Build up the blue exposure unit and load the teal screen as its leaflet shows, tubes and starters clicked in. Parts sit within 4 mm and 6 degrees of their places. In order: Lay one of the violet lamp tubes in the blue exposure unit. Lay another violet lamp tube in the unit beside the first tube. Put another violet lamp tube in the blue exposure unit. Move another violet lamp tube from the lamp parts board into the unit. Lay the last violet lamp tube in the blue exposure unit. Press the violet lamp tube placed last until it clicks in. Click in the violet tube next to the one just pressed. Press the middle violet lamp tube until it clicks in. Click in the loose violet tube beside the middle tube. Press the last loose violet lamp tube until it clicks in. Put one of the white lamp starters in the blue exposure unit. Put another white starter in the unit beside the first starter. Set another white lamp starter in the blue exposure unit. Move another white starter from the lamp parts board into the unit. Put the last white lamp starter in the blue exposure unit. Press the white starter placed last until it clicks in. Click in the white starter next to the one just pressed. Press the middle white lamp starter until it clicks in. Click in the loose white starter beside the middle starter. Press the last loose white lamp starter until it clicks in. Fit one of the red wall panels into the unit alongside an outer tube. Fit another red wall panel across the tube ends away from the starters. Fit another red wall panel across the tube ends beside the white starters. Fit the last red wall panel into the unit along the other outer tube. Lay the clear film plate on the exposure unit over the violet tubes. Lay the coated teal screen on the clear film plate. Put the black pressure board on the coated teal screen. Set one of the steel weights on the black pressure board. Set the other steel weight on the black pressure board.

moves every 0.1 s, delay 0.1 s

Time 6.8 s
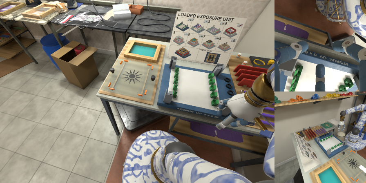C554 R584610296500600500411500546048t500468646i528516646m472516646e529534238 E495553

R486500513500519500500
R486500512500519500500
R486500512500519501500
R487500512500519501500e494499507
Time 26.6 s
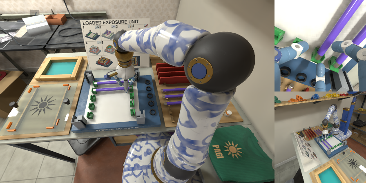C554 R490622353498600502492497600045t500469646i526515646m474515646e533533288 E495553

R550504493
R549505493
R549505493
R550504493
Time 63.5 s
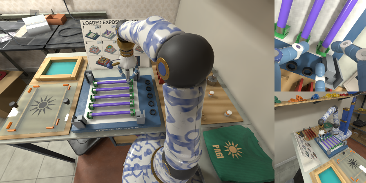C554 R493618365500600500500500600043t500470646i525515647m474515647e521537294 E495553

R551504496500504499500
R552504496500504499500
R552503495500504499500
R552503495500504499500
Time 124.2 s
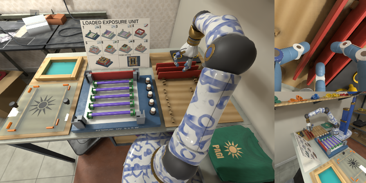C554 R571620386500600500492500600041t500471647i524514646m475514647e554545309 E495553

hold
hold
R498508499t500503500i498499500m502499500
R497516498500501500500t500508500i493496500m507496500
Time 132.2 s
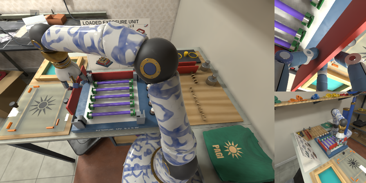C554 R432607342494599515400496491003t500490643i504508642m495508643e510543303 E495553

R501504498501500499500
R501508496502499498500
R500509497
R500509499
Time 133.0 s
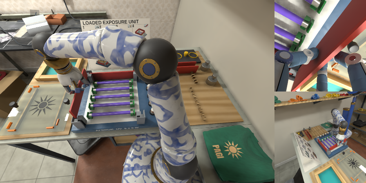C554 R432612341496598517401498490003t500490643i504508642m495508643e510543302 E495553

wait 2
R499500501
hold
R500502500500501501500
R500505499501501501500
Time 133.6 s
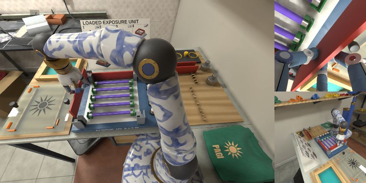C554 R432613342496598517401498490003t500490643i504508642m495508643e509543303 E495553

R500508499503500500500
R501511498503500500500
R501515499502500500500
R501518499
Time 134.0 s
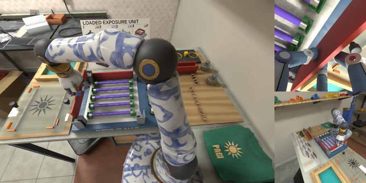C554 R432616341495598520400497491003t500490643i504508642m495508643e510543302 E495553

R500519500
R501517499
R501514499
R501509500
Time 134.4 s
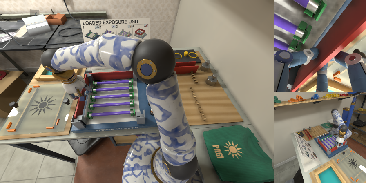C554 R432624341495598521400497491003t500490643i504508642m495508643e509544303 E495553

hold
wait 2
Rt500521487i478484481m523484480
Rt500499500i499500500m501500500
Ri501500500m499500500
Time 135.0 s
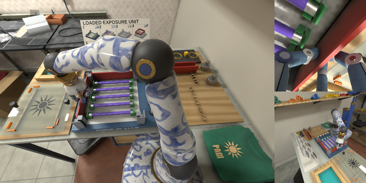C554 R432626341495598521400497491004t500489643i504508642m495508643e508544303 E495553

Rt500499500m499500500
Rt500499500i500500499m500500499
R500499500t500498500i501500499m499500499
R500497500t500488501i512503501m489504501
R500493499t500485502i519506503m483505502
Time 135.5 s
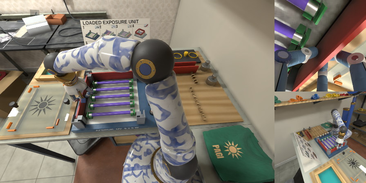C554 R432626341495598521400497491010t500487644i506511643m492510644e508544303 E495553

R500480499i520505503m483505502
R501466501i510502503m491502502
R504456503500501500500t500498501i503500501
R510454505499503501500
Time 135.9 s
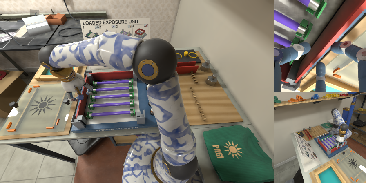C554 R432618341495598521400497491042t500472646i526515646m475515646e510543301 E495553

R525469510498508501500
R539486517498513502500
R546498521497515502500
R548502521497516502500
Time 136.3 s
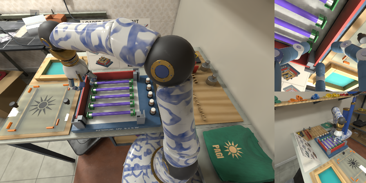C554 R442604346495598519400495503042t500471646i525515646m475515647e517538296 E495553

R549504521497516501500
R548504521497516501500
R548504521497516501500
R548504521498516501500
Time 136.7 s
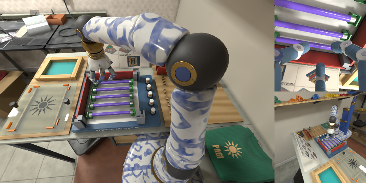C554 R464606354496599516404492527042t500471646i525515646m475515647e525535291 E495553

R549504521498516501500
R549504521497516501500
R548504521497516501500
R548505521497516501500
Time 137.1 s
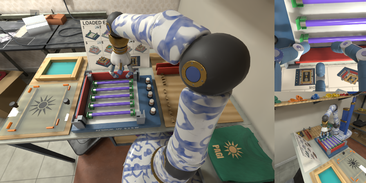C554 R486608363497599513414491550042t500471646i525515646m475515647e530533288 E495553

R548505521498516501500
R548504521498516500500
R548504521497516500500
R549505521497516500500e515506516
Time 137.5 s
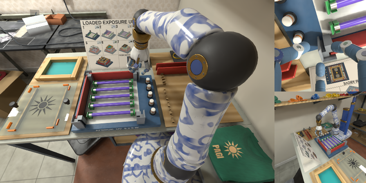C554 R507610372497600510429491569042t500471646i525515646m475515647e534534291 E495553

R549505521498516500500
R548504521498516500500
R548505521498516500500
R549505521498516500500
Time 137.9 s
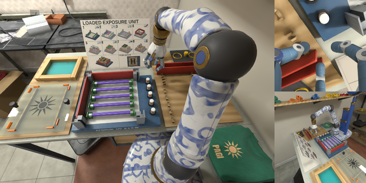C554 R529612380498600506448494585042t500471646i525515646m475515647e541537298 E495553

R548505521498516500500
R549505521498516499500
R549505521498515499500
R547507520498515499500
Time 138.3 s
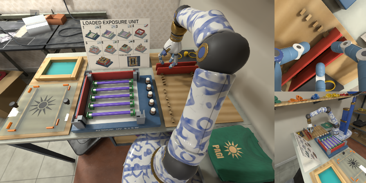C554 R550614389499600502470497595042t500471646i525515646m475515647e548543308 E495553

R541513517499514499500
R530517513499510499500
R516512507500505500500
R505505503500502500500
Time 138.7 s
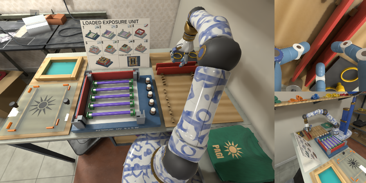C554 R568619396500600500489500599042t500471646i525515646m475515647e554551317 E495553

hold
hold
R499508498501500499500t500502500i498499500m502498500
R498517497t500508500i493496500m507496500
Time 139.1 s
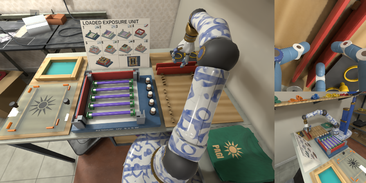C554 R569620397500600500491500600042t500471646i525515646m475515647e555552318 E495553

R498520497501501500500t500512500i490494500m510494500
R498518498t500512500i490494500m511494500
R499510498501501500500t500510500i490494500m510494500
Rt500511495i486492493m515492492
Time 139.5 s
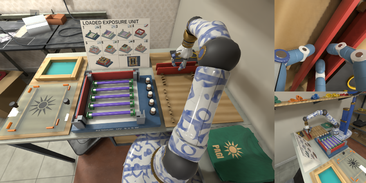C554 R569628396500600501492499600021t500483647i517510647m483510647e555552317 E495553

Rt500526483i469482475m531482474
Rt500537469i461476455m539476454
Ri468477463m532477463
Rt500537468i465476456m536476455
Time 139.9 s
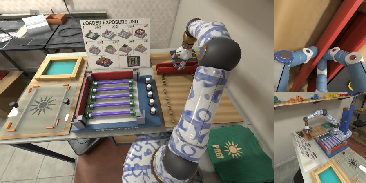C554 R569629396500600502493498600003t500488645i505507642m495507642e555551317 E495553

Rt500537467i464475453m536475453
R499497500
R498483499500499500500
R496468497500497500500t500537468
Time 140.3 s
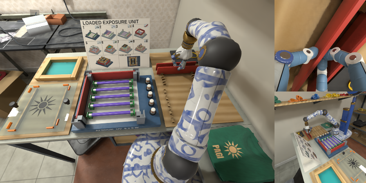C554 R568628396500600502493498600003t500489644i505507642m495507642e554551317 E495553

R488467490500491500500
R479473483499485500500
R474482479499482500500
R473488479500481500500
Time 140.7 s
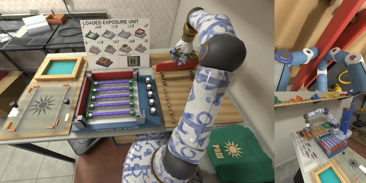C554 R563616391500600501480499598003t500489644i505507642m495507642e552546311 E495553

R472490478500481500500
R472491478499481500500
R473491479499481500500
R474491478499481501500
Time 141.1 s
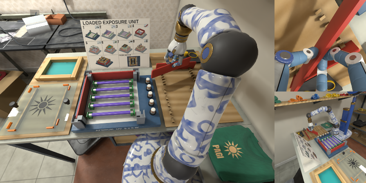C554 R551611382501600501453500588003t500489644i505507642m495507642e547540302 E495553

R473491477499481501500t500536469i464475452m536475451
R472491478499481500500
R472491479499481500500
R473491478499481501500
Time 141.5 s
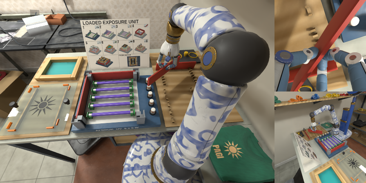C554 R539608372501600500429501571003t500489644i505507642m495507642e542535293 E495553

R473491478499481501500
R473491478499481501500
R473491478499481501500
R474491479499481501500
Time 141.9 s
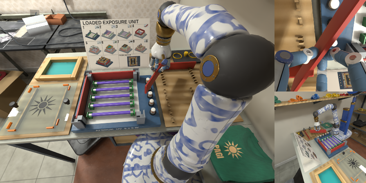C554 R527604363500600499412501547003t500489644i505507642m495507642e538533285 E495553

R473491479499481501500
R473491478499481501500
R473491478499481501500t500536470i464475453m537475450
R473493479499482501500
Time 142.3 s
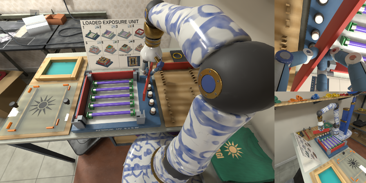C554 R515601354500600498402501520003t500489644i505507642m495507642e534531278 E495553

R477501481499484501500
R482508485499487501500
R490507492
R497502498500498500500
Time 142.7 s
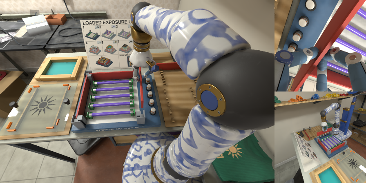C554 R504601346500600497400500495003t500489644i505507642m495507642e531531273 E495553

R500500500
hold
R501500500t500535471m537475449
R502503499499500501500
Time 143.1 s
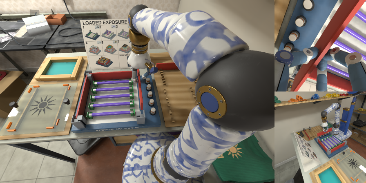C554 R503602345500600497400500493003t500489644i505507642m495507642e531530273 E495553

R503506498499500502500
R503509498
R501510499t500536470m536475453
R500511500
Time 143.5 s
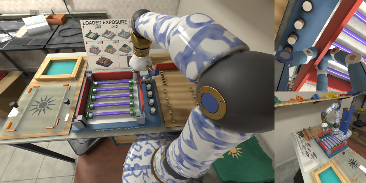C554 R504605344499600496400498493003t500489644i505507642m496507642e531530272 E495553

R501510500
R500506501
R500503502
R500505501t500537467
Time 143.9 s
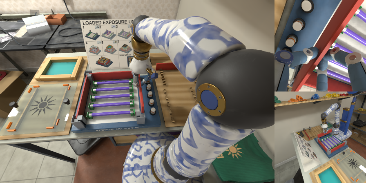C554 R504609345499600496400498493003t500489644i505507642m496507642e532531273 E495553

R500507500501500500500
R501509499503500500500
R501511498503500500500
R501515499502500500500
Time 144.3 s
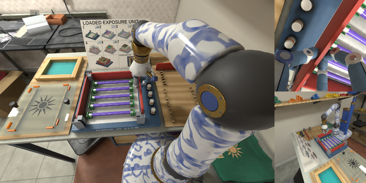C554 R505612345499600498400498493003t500489644i505507642m496507642e531531273 E495553

R500518500
R500518500t500537468
R501517500
R501513499
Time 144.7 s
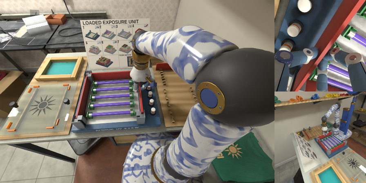C554 R505620345499600499400498493003t500489644i505507642m496507642e532531274 E495553

R500509499
R500505500
hold
hold
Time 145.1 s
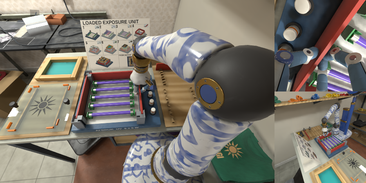C554 R505624345498600499400498493003t500489644i505507642m496507642e532531276 E495553

Rt500530477i470479467m530479467
R501499500t500511494i488491491m512491491
Rt500499500i500500501m500500501
Rt500499500i501500500m499500500
Rt500499500i501500500m499500500
Rt500498500i501500499m499500499
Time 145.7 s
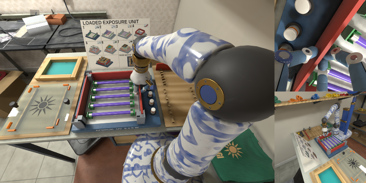C554 R505623345499600499400498493008t500487645i507509644m494509643e532531275 E495553

R500497500t500494500i506502500m494502500
R501493501t500486501i516505502m484505502
R503481503500502500500i519506503m480506503
R507472507500505500500t500492501i512503502m487504502
